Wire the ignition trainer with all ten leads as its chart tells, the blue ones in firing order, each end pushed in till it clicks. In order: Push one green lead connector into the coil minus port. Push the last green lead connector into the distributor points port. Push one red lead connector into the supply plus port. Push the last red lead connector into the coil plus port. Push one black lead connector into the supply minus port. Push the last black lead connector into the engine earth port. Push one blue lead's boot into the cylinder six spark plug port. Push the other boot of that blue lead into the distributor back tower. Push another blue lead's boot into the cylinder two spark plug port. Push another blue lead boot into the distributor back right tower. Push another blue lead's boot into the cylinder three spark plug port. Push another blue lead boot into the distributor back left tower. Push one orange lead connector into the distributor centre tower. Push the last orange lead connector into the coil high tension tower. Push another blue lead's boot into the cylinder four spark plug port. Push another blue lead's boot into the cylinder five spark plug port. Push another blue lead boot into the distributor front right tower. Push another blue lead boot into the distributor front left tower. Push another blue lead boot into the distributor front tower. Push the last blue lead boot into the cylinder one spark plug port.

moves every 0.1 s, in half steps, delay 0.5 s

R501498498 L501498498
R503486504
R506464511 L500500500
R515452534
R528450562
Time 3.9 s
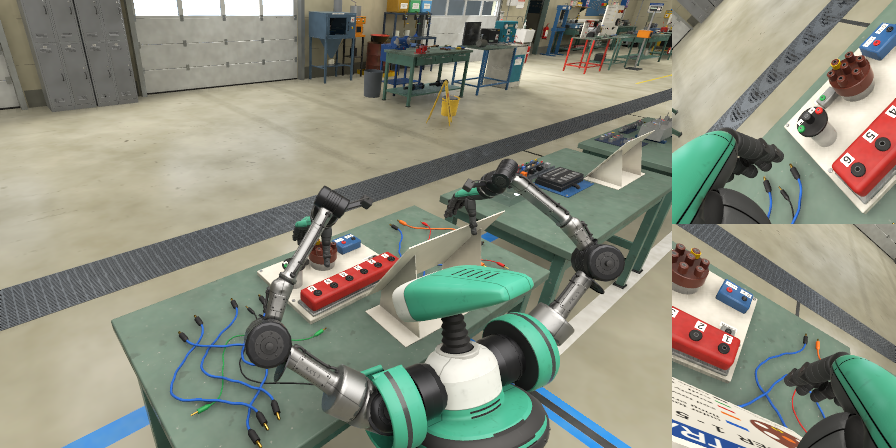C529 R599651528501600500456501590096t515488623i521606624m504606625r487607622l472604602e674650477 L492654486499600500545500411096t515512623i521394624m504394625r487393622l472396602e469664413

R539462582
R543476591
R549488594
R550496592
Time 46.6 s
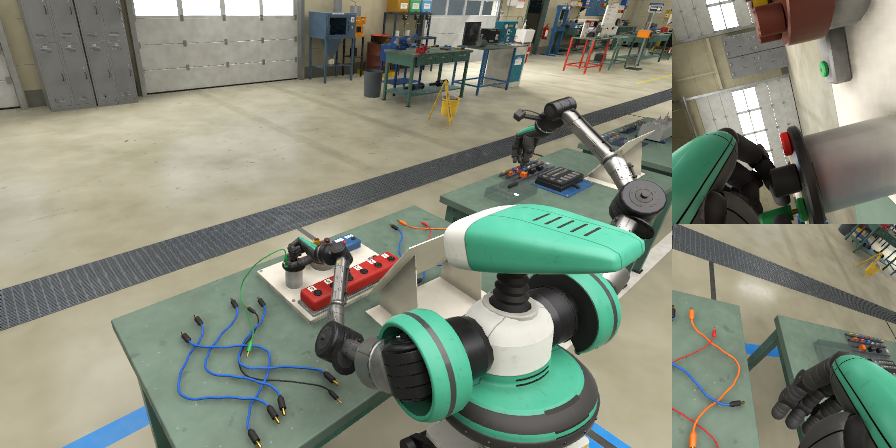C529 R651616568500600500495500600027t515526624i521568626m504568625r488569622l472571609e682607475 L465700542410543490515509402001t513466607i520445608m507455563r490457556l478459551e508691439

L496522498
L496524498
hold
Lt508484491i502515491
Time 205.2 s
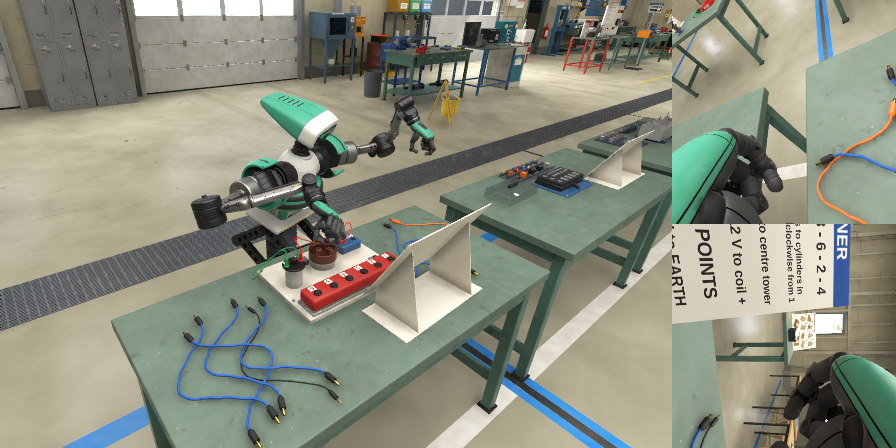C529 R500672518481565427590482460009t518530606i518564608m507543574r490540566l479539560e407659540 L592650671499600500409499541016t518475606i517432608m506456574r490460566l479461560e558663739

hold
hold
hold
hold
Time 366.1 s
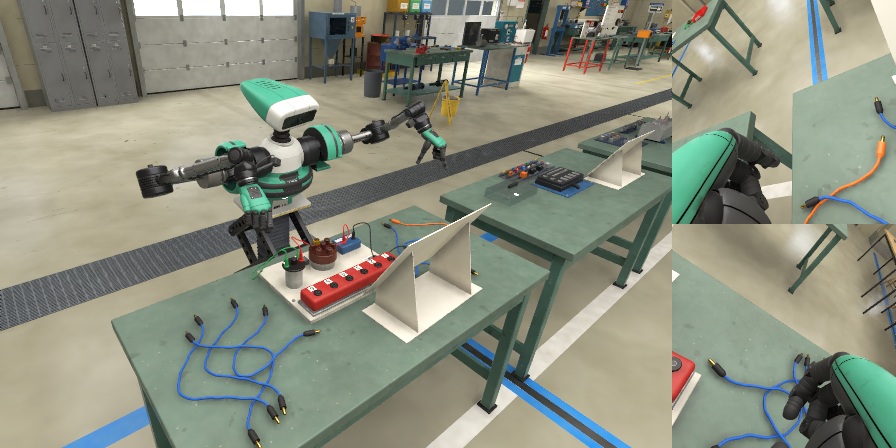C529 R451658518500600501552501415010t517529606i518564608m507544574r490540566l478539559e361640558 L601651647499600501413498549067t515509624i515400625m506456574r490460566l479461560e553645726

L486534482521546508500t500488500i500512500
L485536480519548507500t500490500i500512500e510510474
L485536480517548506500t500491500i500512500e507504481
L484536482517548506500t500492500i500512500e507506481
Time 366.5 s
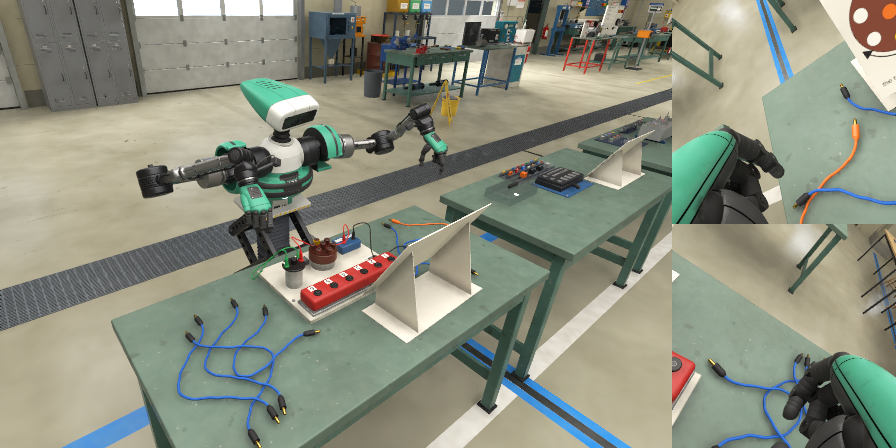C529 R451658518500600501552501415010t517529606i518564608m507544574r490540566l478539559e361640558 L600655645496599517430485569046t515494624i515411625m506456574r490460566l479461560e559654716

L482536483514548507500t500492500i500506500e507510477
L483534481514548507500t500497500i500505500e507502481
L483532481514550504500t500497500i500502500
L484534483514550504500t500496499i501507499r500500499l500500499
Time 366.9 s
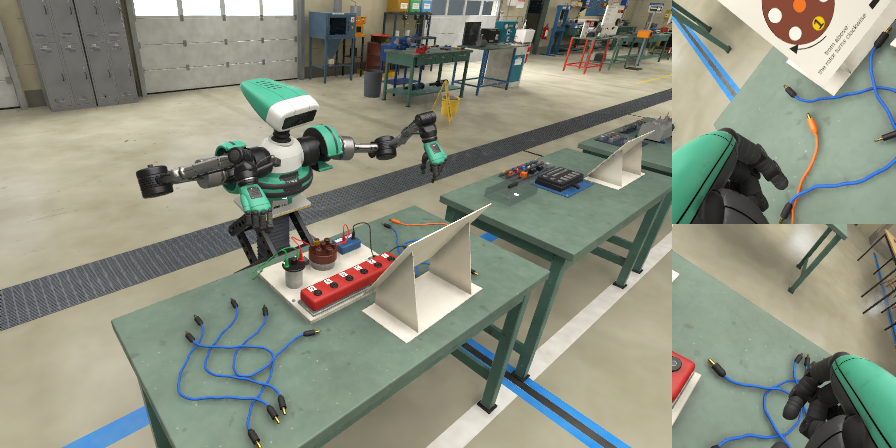C529 R451658518500600501552501415010t517529606i518564608m507544574r490540566l478539559e361640558 L597663641500595532459471586024t515480624i515426626m506456574r490460566l479461560e561657710

L482534483513550506500t500499500i500501500r500500499l501500500e505504480
L484532483511550505500t500499500r501500500e504498482
L484528483511550505500r500500501e504500482
L484528483511550505500e504498482
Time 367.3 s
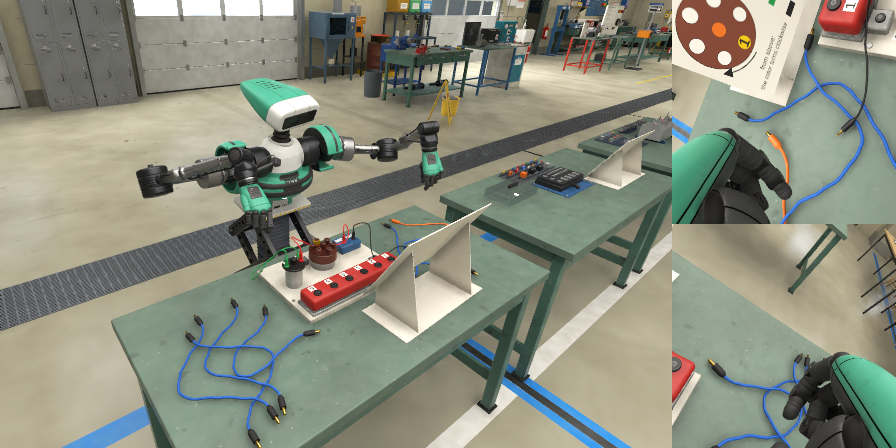C529 R451659518500600501552501415010t517529606i518564608m507544574r490540566l478539559e361640558 L593670638509591542493459591014t515474624i515434626m506456574r490460566l479461560e563658705

L482530483511550505500e504500482
L484528483509550504500e504498482
L483528485509550504500e503498484
L484524486509550504500e504494482
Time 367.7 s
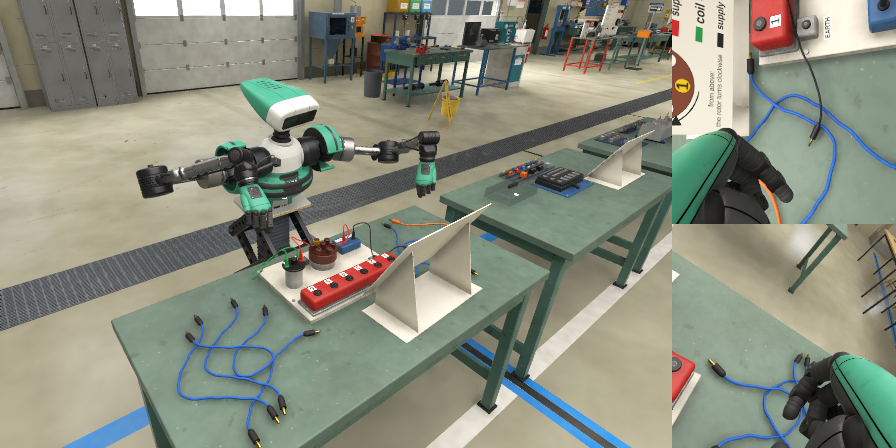C529 R451658518500600501552501415010t517529606i518564608m507544574r490540566l478539559e361640558 L590677634522587544528451583011t515472624i515435626m506456574r491460566l479461560e564658701

L484524486511552505500e504492482
L484526486511552505500e504492482
L484524486510550507500e503490484
L484522486510550507500e502492481
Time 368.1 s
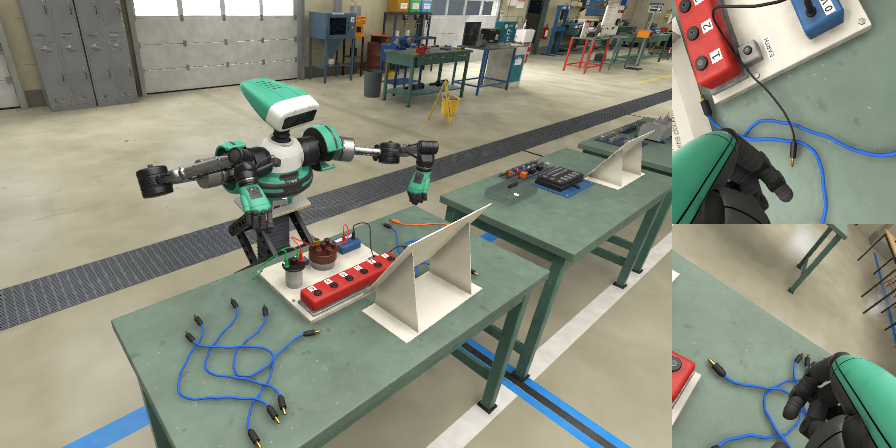C529 R451658518500600501552501415010t517529606i518564608m507544574r490540566l478539559e361640558 L587683630535585540558447562011t515472624i515435626m506456574r490460566l479461560e564658697

L485522489510550507500e502494481
L485522489511550505500e502492481
L486522487511550505500e503486479
L487520485512550508500e503480479
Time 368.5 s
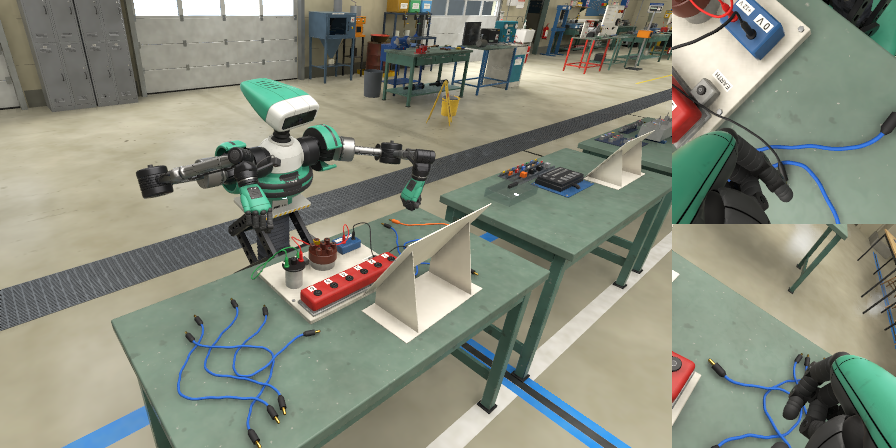C529 R451658518500600501552501415010t517529606i518564608m507544574r490540566l478539559e361640558 L584689627545583531578446531011t515472624i515435626m506456574r490460566l479461560e565656693

L486522487514550509500e502478477
L488520488514550509500e501478474
L488520488514548509500e500476476
L489520490514548509500e500476471
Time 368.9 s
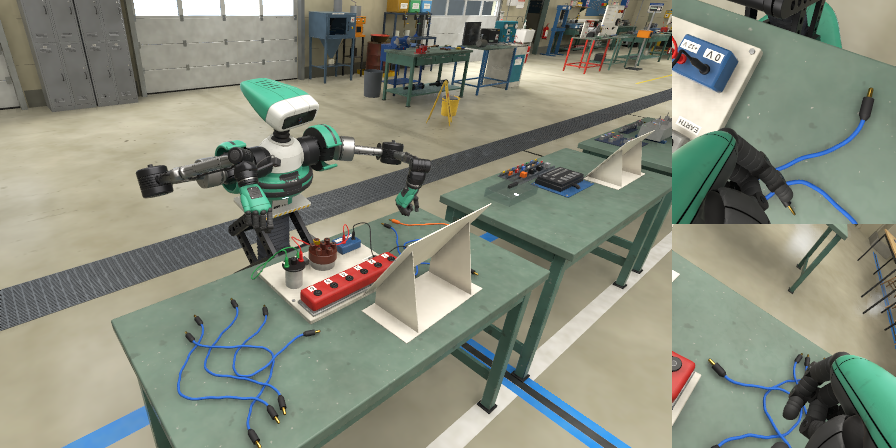C529 R451658518500600501552501415010t517529606i518564608m507544574r490540566l478539559e361640558 L582693624551583520586448496011t515472624i515435626m506456574r490460566l479461560e566654689

L490520489515548509500e498476471
L490518489517548510500e497476468
L492518489519548511500e496472463
L492520489519546511500e494472462
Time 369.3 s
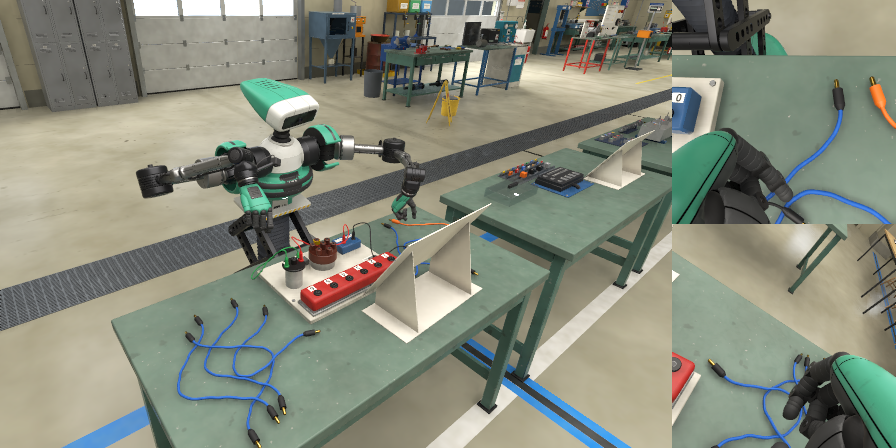C529 R451658518500600501552501415010t517529606i518564608m507544574r490540566l478539559e361640558 L580697621551585510582455463011t515472624i515435626m506456574r490460566l479461560e566651685

L493520488519546511500e491468458
L494524490521544512500e489470457
L495526491524542511500e488482455
L495530491524540511500e489498453
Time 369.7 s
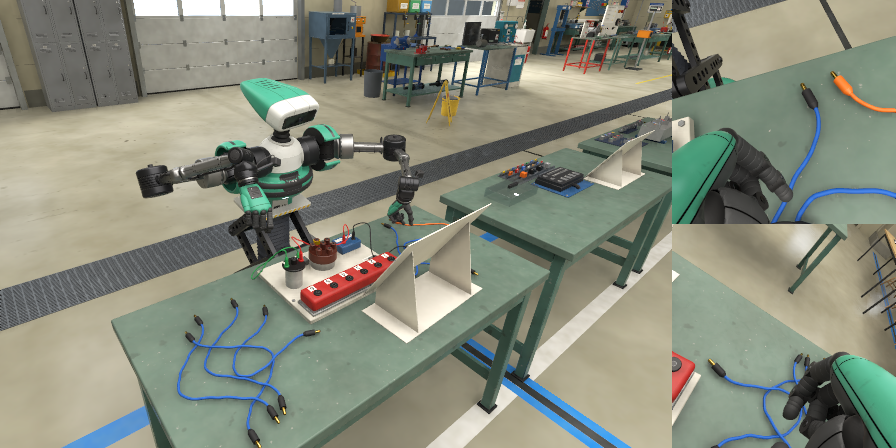C529 R451659518500600501552501415010t517529606i518564608m507544574r490540566l478539559e361640558 L577703618547588503563469428011t515472624i515435626m506456574r490460566l479461560e566644677

L495538491520532509500
L496544494514522507500
L499542497509512504500
L500534500
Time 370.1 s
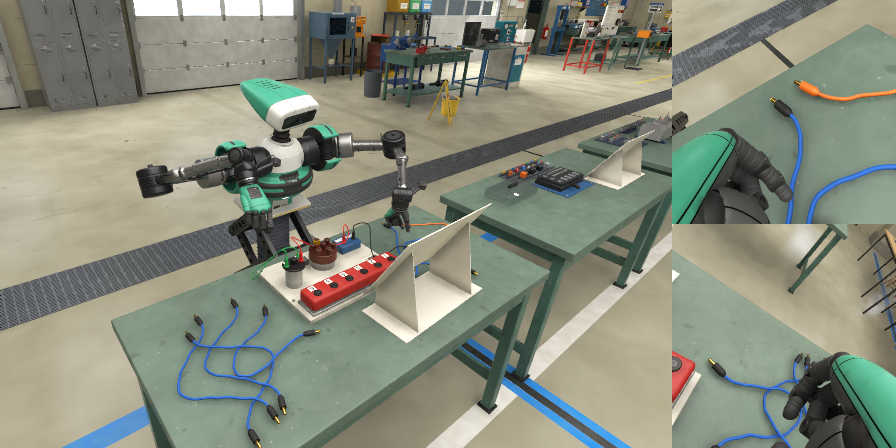C529 R451658518500600501552501415010t517529606i518564608m507544574r490540566l478539559e361640558 L576708616540592503537487408011t515472624i515435626m506456574r490460566l479461560e563638668

L499518502
hold
hold
hold
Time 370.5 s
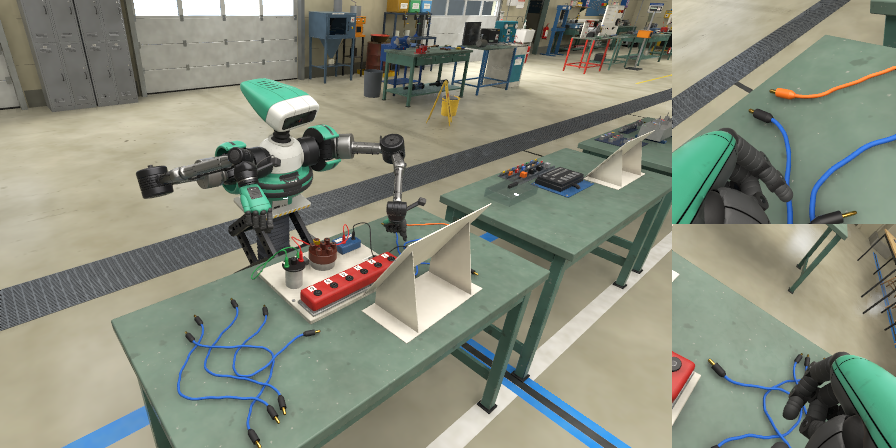C529 R451658518500600501552501415010t517529606i518564608m507544574r490540566l478539559e361640558 L575716615535593508521500402011t515472624i515435626m506456574r490460566l479461560e562642661

L503500499t500499500i500501500
L506502501
L510504502500502500500t500499500
L512504503
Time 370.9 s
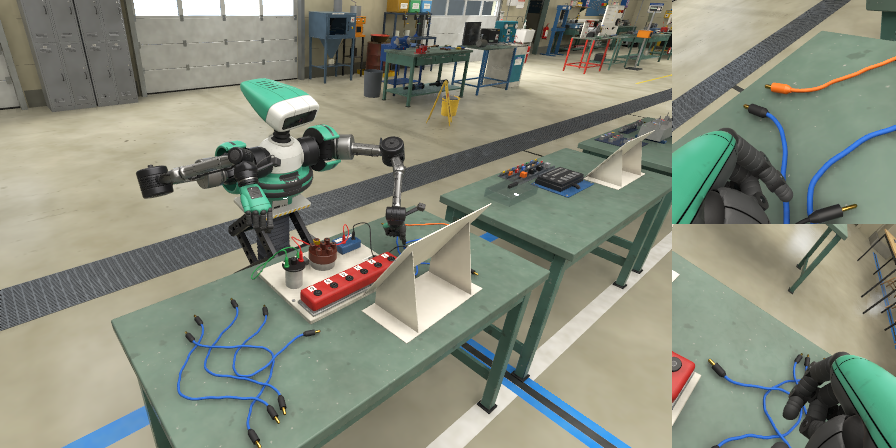C529 R451658518500600501552501415010t517529606i518564608m507544574r490540566l478539559e361640558 L575719615535593508521500402011t515472624i515435626m506456574r490460566l479461560e562643660

L510504502498502499500
L510504502498502499500
L510504502500502500500
L510504502500502500500
L510504502
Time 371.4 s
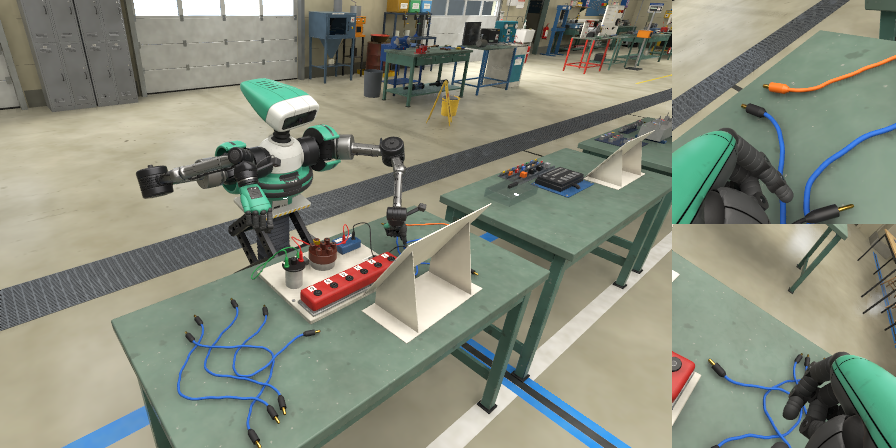C529 R451658518500600501552501415010t517529606i518564608m507544574r490540566l478539559e361640558 L577719615535593508520500402010t515471624i515436626m506456574r490460566l479461560e562644661

L510506502500502500500
L508506502
L505506503
L504504502
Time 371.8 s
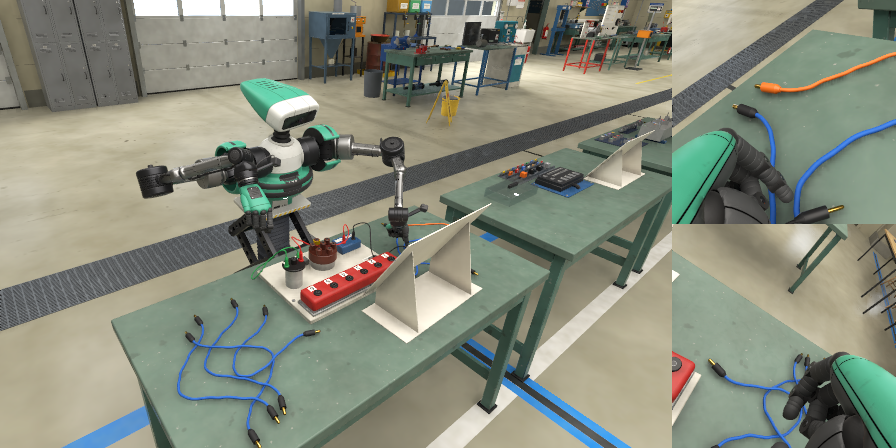C529 R451658518500600501552501415010t517529606i518564608m507544574r490540566l478539559e361640558 L579721616535593507519500402010t515471624i515436626m506456574r490460566l479461560e562644661

L504506502500502500500
L502508501
L500510500
L500510500
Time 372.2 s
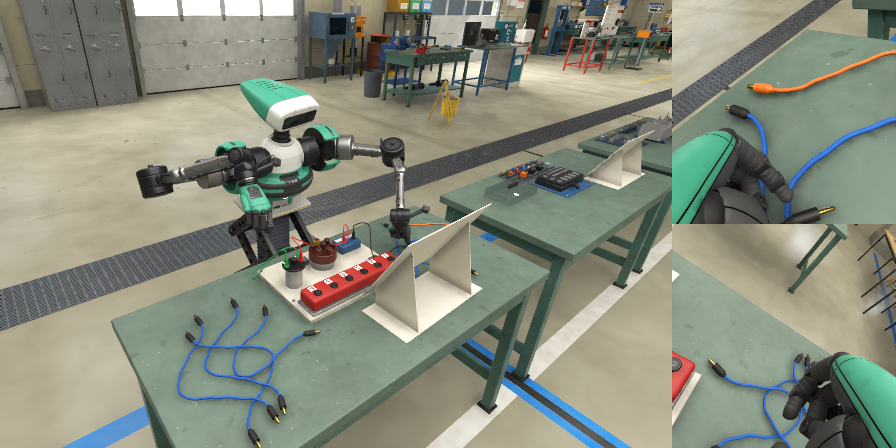C529 R451658518500600501552501415010t517529606i518564608m507544574r490540566l478539559e361640558 L581722616536593506517500402010t515471624i515436626m506456574r490460566l479461560e562645662

L499510502
L499510502
L500510500
L500510500
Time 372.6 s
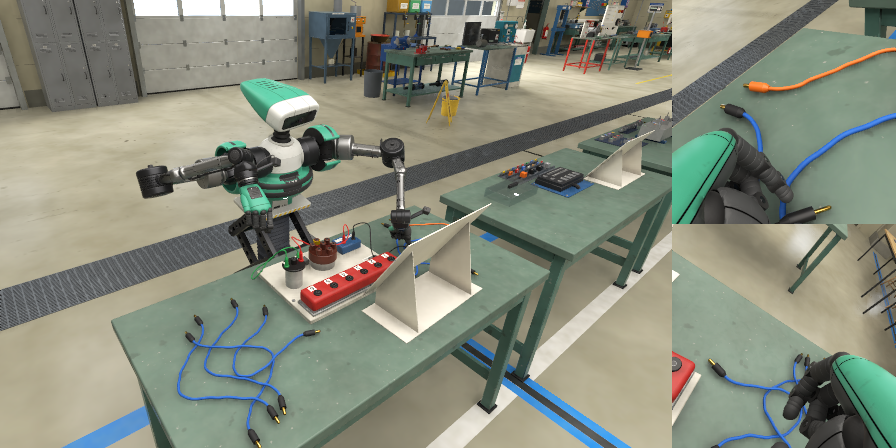C529 R451658518500600501552501415010t517529606i518564608m507544574r490540566l478539559e361640558 L582723616536593506516500401010t515471624i515436626m506456574r490460566l479461560e562645661

L500510500
L500510500
L498510499
L500500500
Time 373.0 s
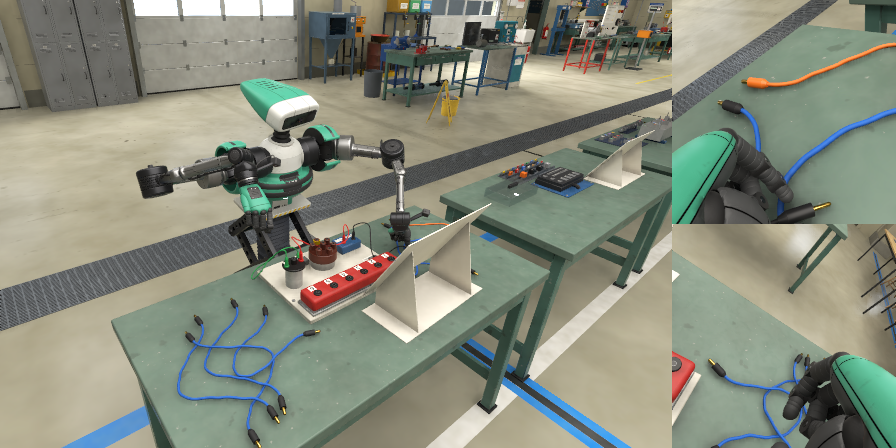C529 R451658518500600501552501415010t517529606i518564608m507544574r490540566l478539559e361640558 L582726616536593506516500401010t515471624i515436626m506456574r490460566l479461560e562647661

hold
Li499500500
hold
hold
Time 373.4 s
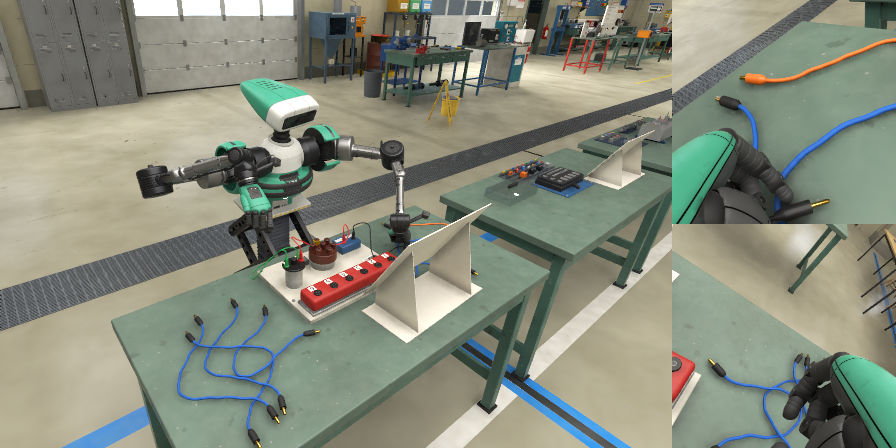C529 R451658518500600501552501415010t517529606i518564608m507544574r490540566l478539559e361640558 L582727616536593506517500401010t515470624i516436626m506456574r490460566l479461560e562647661

hold
L498498499
L499496502
L498496510
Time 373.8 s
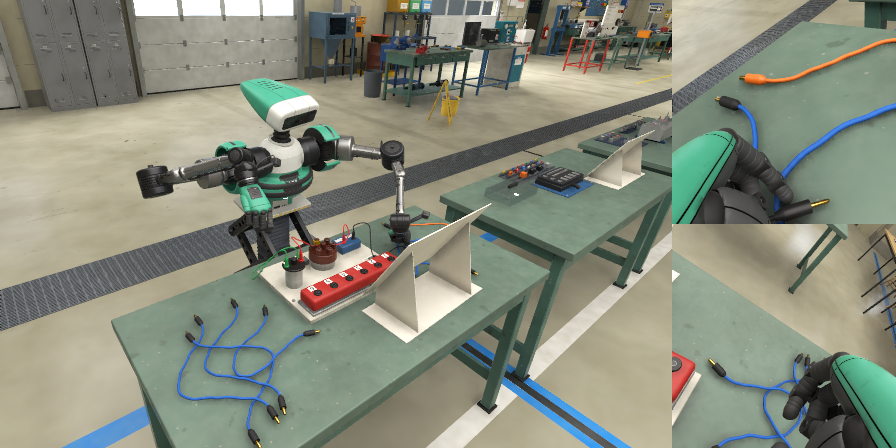C529 R451658518500600501552501415010t517529606i518564608m507544574r490540566l478539559e361640558 L582727616536593506516500401009t515470624i515436626m506456574r490460566l479461560e562647661

L497498516t500502500i500497500
L499500513t500508500i500492500
L499500506t500513500i500486500
Lt500517500i500483500
Lt500513500i500484500
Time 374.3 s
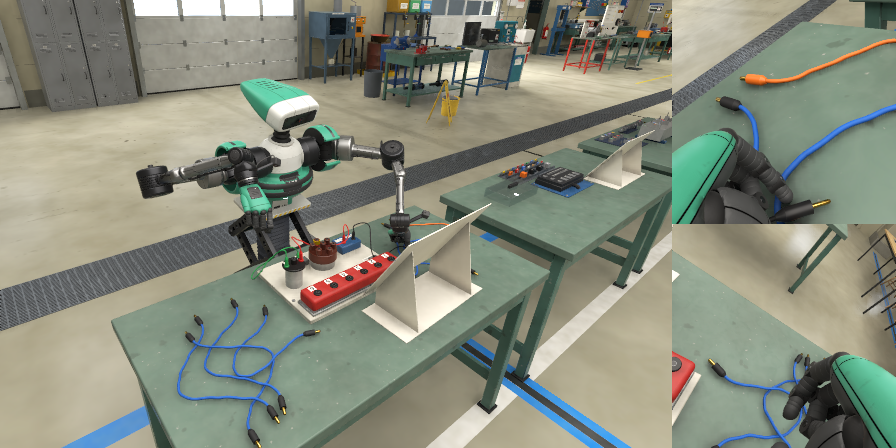C529 R451658518500600501552501415010t517529606i518564608m507544574r490540566l478539559e361640558 L581727617536593506516500401010t515470624i515436626m506456574r490460566l479461560e562647661

Lt500508500i500490500
Li500497500
hold
hold
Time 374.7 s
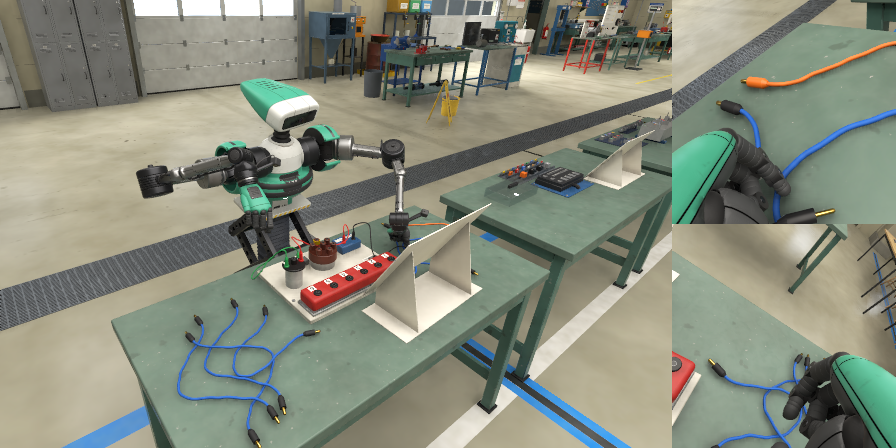C529 R451658518500600501552501415010t517529606i518564608m507544574r490540566l478539559e361640558 L581727619536593506516500401028t515483624i515424626m506456574r490460566l479461560e563647663

hold
hold
hold
Lt500502500i500498500
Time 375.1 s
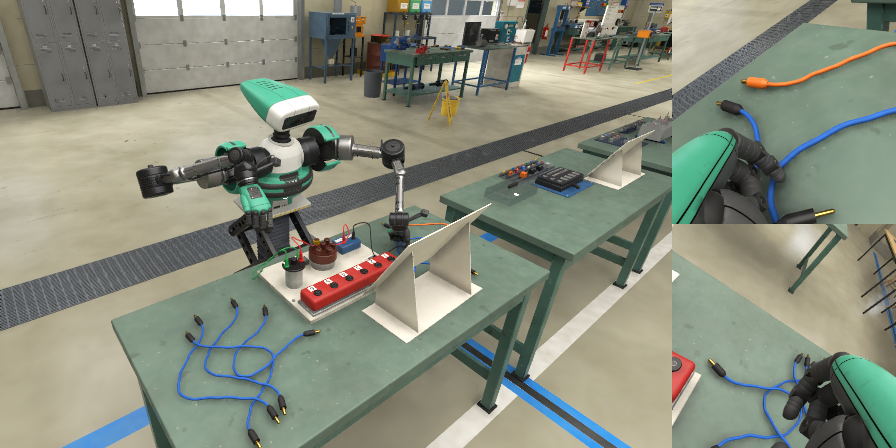C529 R451658518500600501552501415010t517529606i518564608m507544574r490540566l478539559e361640558 L581727619536593506516500401040t515490624i515415626m506456574r490460566l479461560e563647663

Lt500507501i500492501
Lt500515500i500484499
Lt500518499i500483498
Lt500514498i500487498
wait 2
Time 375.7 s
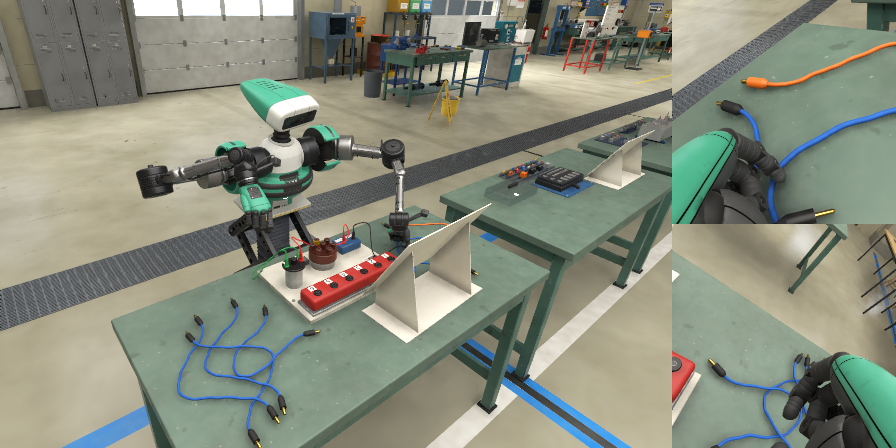C529 R451658518500600501552501415010t517529606i518564608m507544574r490540566l478539559e361640558 L581727619536593506516500401042t515492625i515414626m506456574r490460566l479461560e563647663

hold
hold
Lt500499500i500502500
Lt500494501i500507501
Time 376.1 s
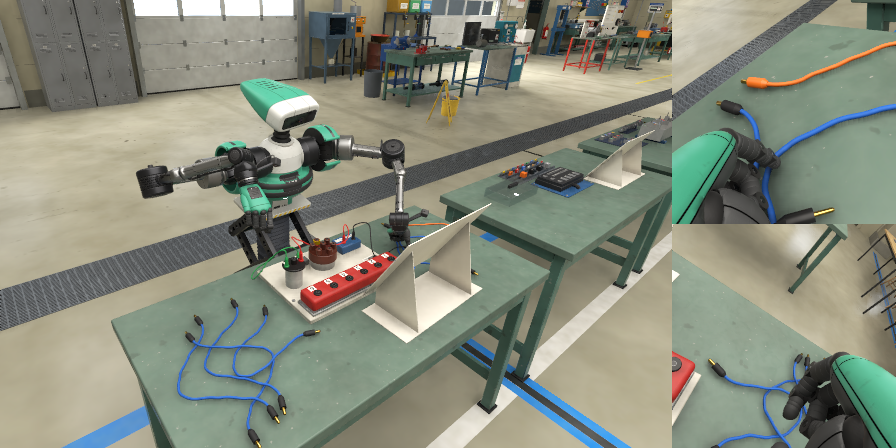C529 R451658518500600501552501415010t517529606i518564608m507544574r490540566l478539559e361640558 L581727619536593506516500401070t515511624i515395624m506456574r490460566l479461560e563647663

Lt500488501i500512501
Lt500486500i500509500
Lt500487495
Lt500488489i500507491
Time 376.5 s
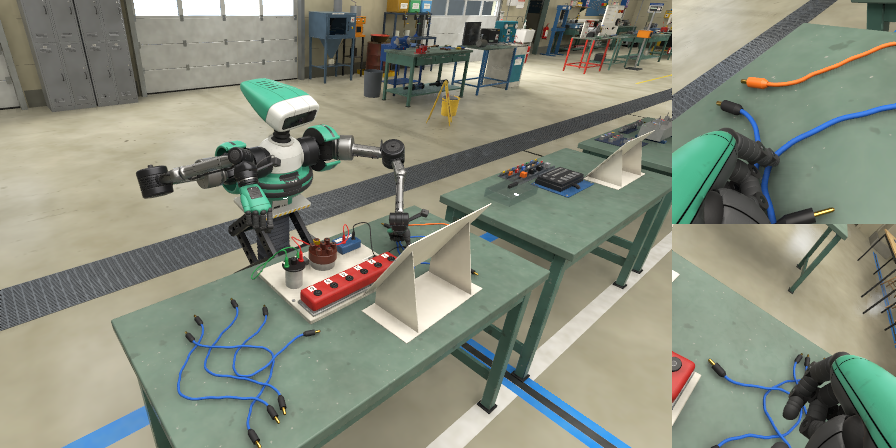C529 R451658518500600501552501415010t517529606i518564608m507544574r490540566l478539559e361640558 L581727619536593506516500401071t515512623i515396624m506456574r490460566l479461560e563647663

Lt501488484i500510485
Lt501490487i501510483
Lt501489492i501509489
Lt500490497i501510496
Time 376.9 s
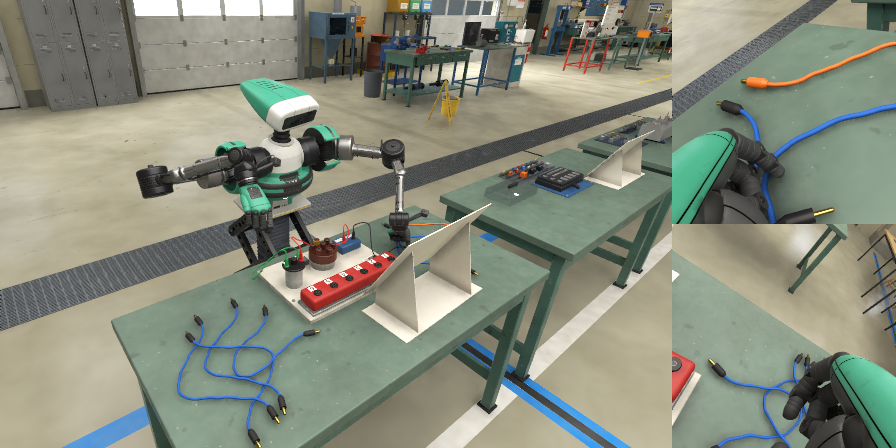C529 R451658518500600501552501415010t517529606i518564608m507544574r490540566l478539559e361640558 L581727619536593506516500401048t515496623i515410626m506456574r490460566l479461560e563647663

Lt500495499i501510499
Lt501494500i501505500
Lt501495500i501505500
Lt500501499i501504498r500500499l500500499
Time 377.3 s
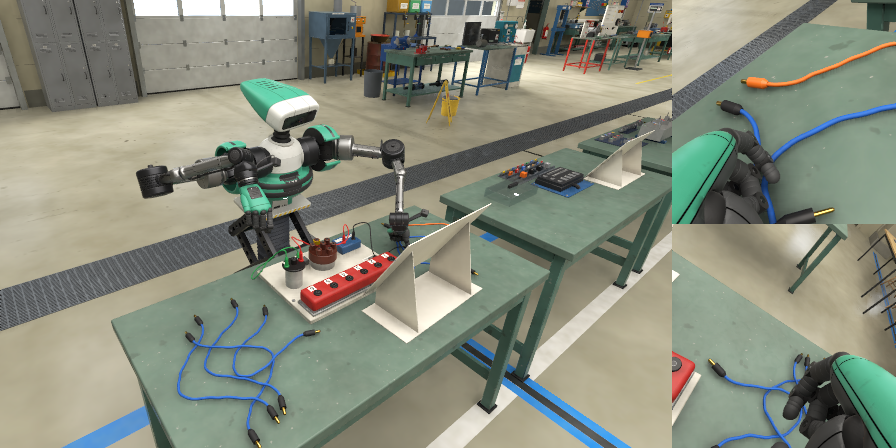C529 R451658518500600501552501415010t517529606i518564608m507544574r490540566l478539559e361640558 L581727619536593506516500401028t516482607i516423608m506456574r490460566l479461560e563647663

Lt500504500i500501500l499500500
Lt500499500i500501500
hold
Lt500498500l501500500
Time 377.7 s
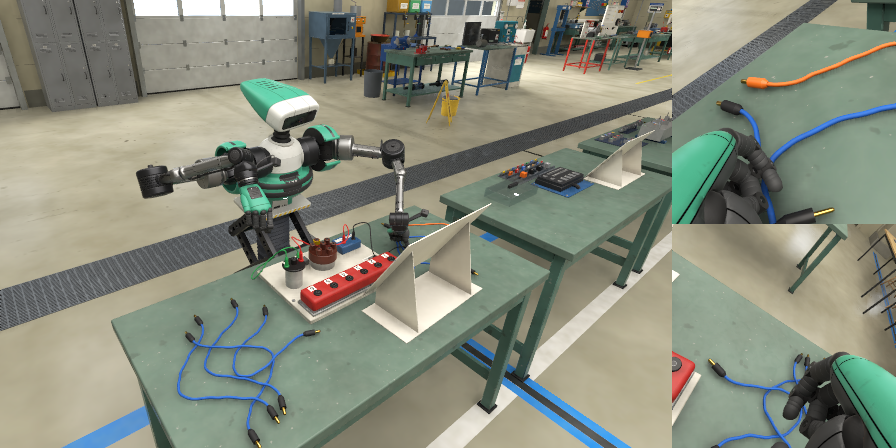C529 R451658518500600501552501415010t517529606i518564608m507544574r490540566l478539559e361640558 L581727619536593506516500401015t517474607i517432608m506456574r490460566l479461560e563647663

Lt501495498i501506498m500500498r500500499l501500499
Lt500499500i499500500m500501500r500500501l501500500
Li499499501m500500501r500500501
hold
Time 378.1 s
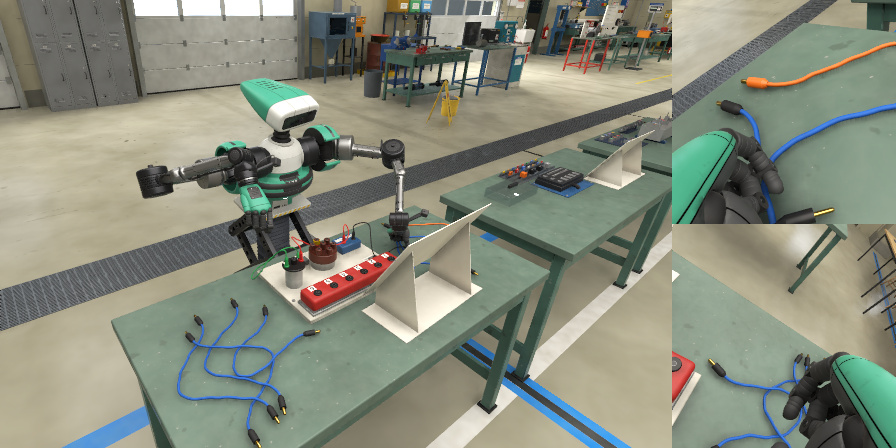C529 R451658518500600501552501415010t517529606i518564608m507544574r490540566l478539559e361640558 L581727619536593506516500401013t517473607i518434607m506456574r490460566l478461560e563647663

hold
L500500500499502497500
L501504498500506491500
L504506497501508487500
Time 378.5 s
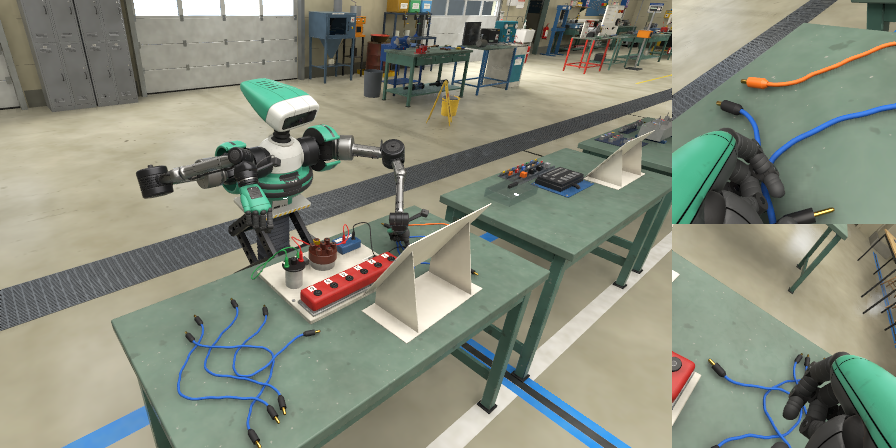C529 R451658518500600501552501415010t517529606i518564608m507544574r490540566l478539559e361640558 L581727619536593506516500401010t517471606i518436607m506457574r490460566l479461559e563647663

L502508496502510486500
L502508496501510485500
L502508496500508487500
L501510498500506491500
L500510500
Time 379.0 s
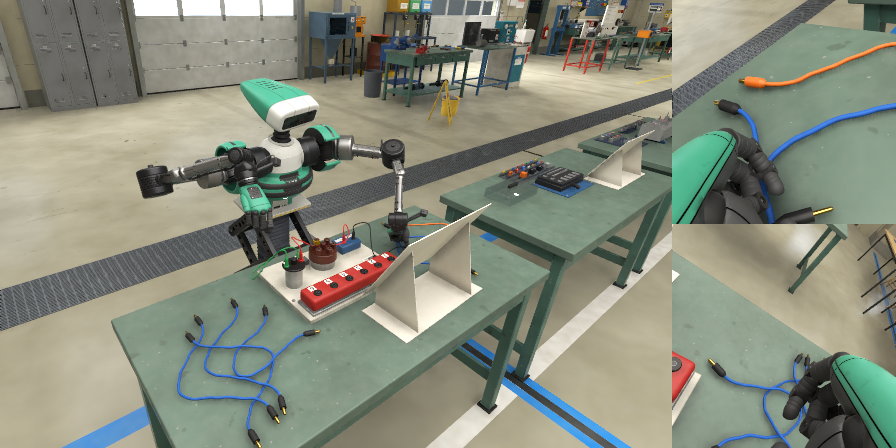C529 R451658518500600501552501415010t517529606i518564608m507544574r490540566l478539559e361640558 L581727618540592505514499401011t517471606i517435608m506456574r490460566l479461560e563647662

L500510500501502498500
L500510500
L500510500
L500498500
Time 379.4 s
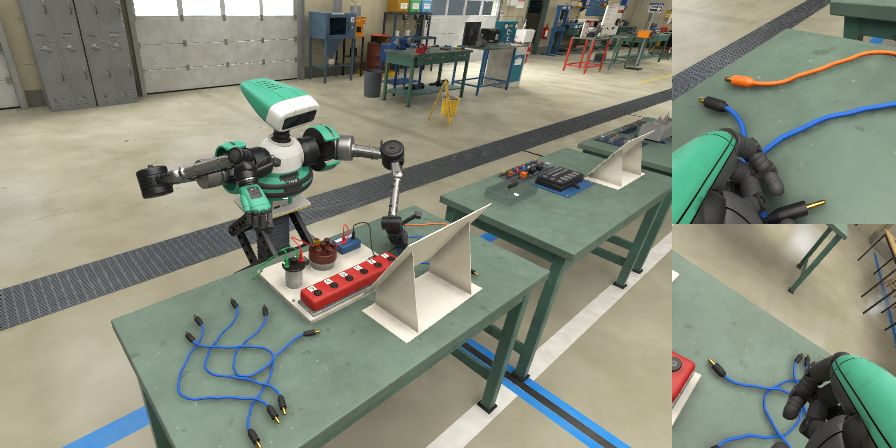C529 R451658518500600501552501415010t517529606i518564608m507544574r490540566l478539559e361640558 L582729617549587503507499400011t517471606i517435608m506456574r490460566l479461560e562648661

hold
hold
hold
hold
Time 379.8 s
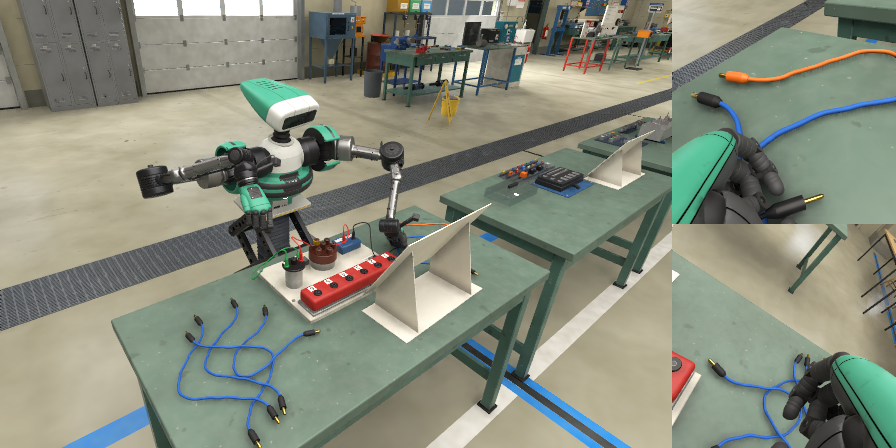C529 R451658518500600501552501415010t517529606i518564608m507544574r490540566l478539559e361640558 L582731617550587502506500400011t517471606i517435608m506456574r490460566l479461560e562649660

hold
L500502500t500501500
Lt500497500i500503500
L500502500t500495500i500505500
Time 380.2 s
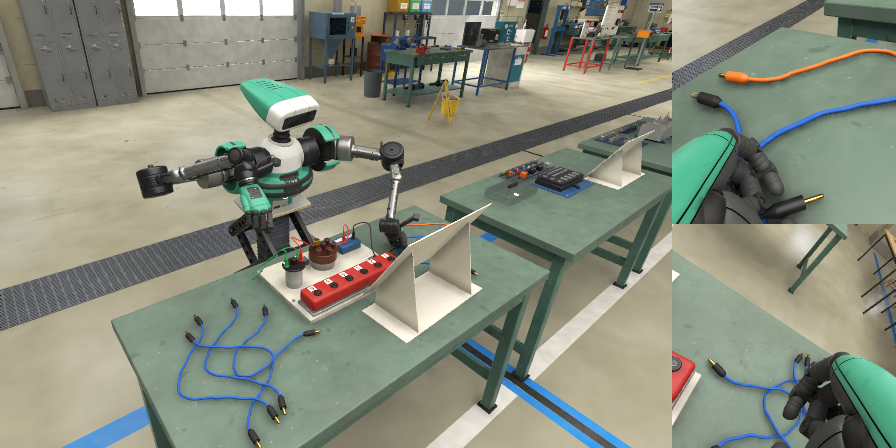C529 R451658518500600501552501415010t517529606i518564608m507544574r490540566l478539559e361640558 L583731617550587502506500400011t517471606i517435608m506456574r490460566l479461560e562648660

Li501505500
Li501505500
Li501505500
Lt500498500i501505500
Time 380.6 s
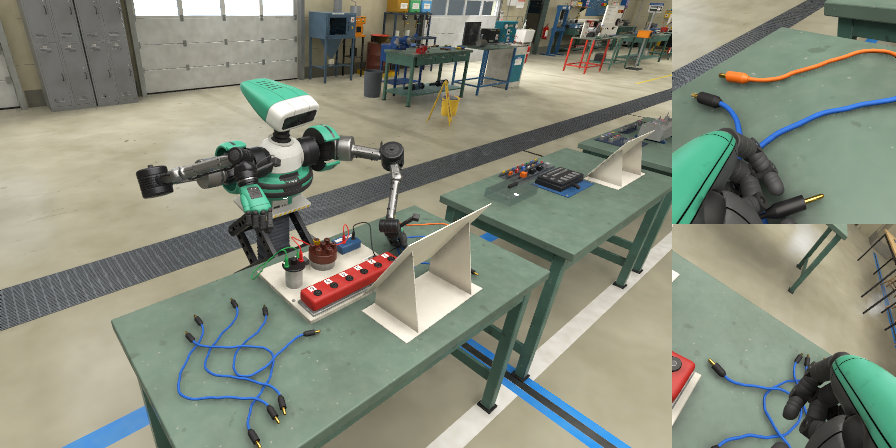C529 R451658518500600501552501415010t517529606i518564608m507544574r490540566l478539559e361640558 L582731617550587502506499400011t517472606i517435608m506456574r490460566l479461560e562649660

L499502502t500497500i500505500
Lt500496500
Lt500499499i500502499
Lt500496497i501505497m500500498r500500498l500500499
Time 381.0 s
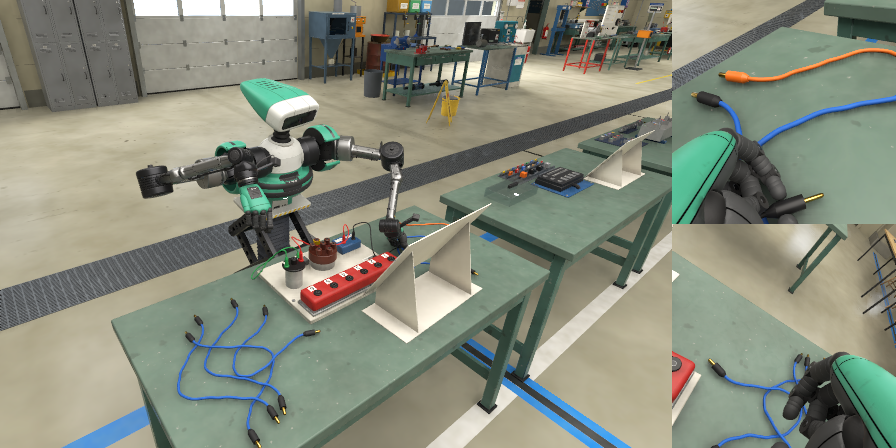C529 R451658518500600501552501415010t517529606i518564608m507544574r490540566l478539559e361640558 L582731617550587502506499400004t518468607i518441608m506456574r490460566l479461560e562649660

Lt501494496i502507496m500500497r500500497l500500497
Lt501493497m500500497
Li501507496m500500497r500500497l501500497
Lm500500497r500500497l501499497
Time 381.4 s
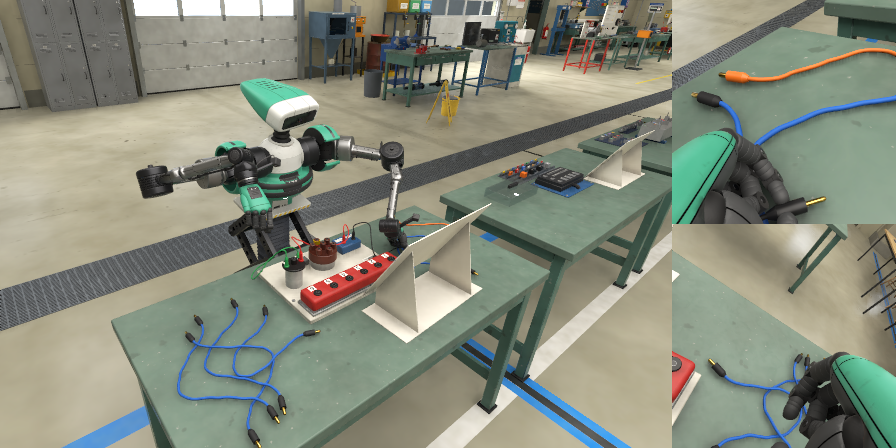C529 R451658518500600501552501415010t517529606i518564608m507544574r490540566l478539559e361640558 L582731617550587502506499400001t518466607i518444609m507456574r490460566l479461560e562649660

Lm500500497
Lm500500497r500500497l500500498
Lm500500497l500500498
Lm500500497r500499497l500500498
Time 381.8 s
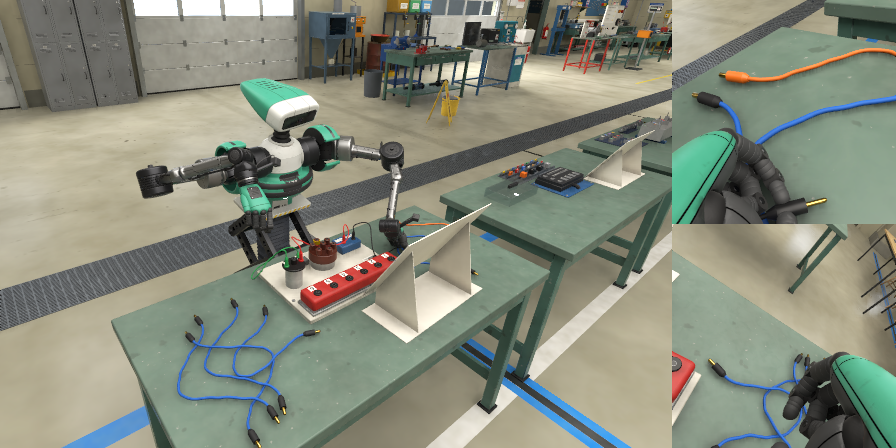C529 R451658518500600501552501415010t517529606i518564608m507544574r490540566l478539559e361640558 L582731618550587502506500400001t518466607i520445609m507456571r490460564l479461557e562649660

L500500500t501492496i502508496m500500497l500499498
L500480500t501489494i502511493m500500497r500499498
L499456497i502511494m500499498r500499498l500499499
L494426493t501492496i500508495m500499498l500499499
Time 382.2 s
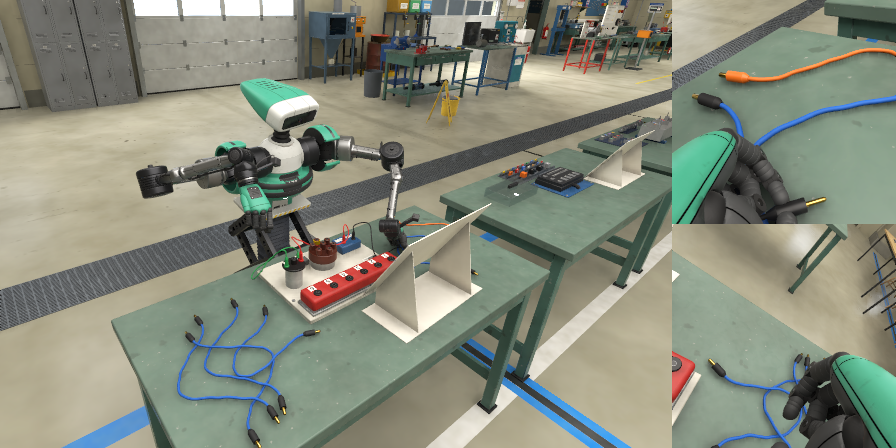C529 R451658518500600501552501415010t517529606i518564608m507544574r490540566l478539559e361640558 L582731618550587502506499400001t518466607i519445608m507456568r490460560l479460554e562649660

L489406490t500494497i498506496
L485398484493490506500t501494497i500507496r499499499e499452515
L481404480481480511500t501492496e496444514
L478416476475474515500t501491496i502509495e496450518
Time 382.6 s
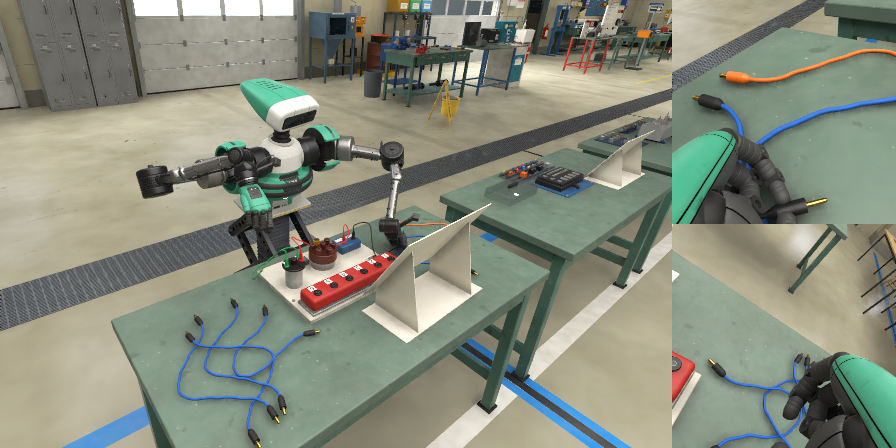C529 R451658518500600501552501415010t517529606i518564608m507544574r490540566l478539559e361640558 L582730618550587502506500400001t518466607i520445609m507456564r490459558l479459552e562648661

L476426476472470518500t501490495i502510494e498464519
L476438476471468519500t501489494i502511493r500499500
L477446474470468521500t501488493i501512492
L478458476470466521500
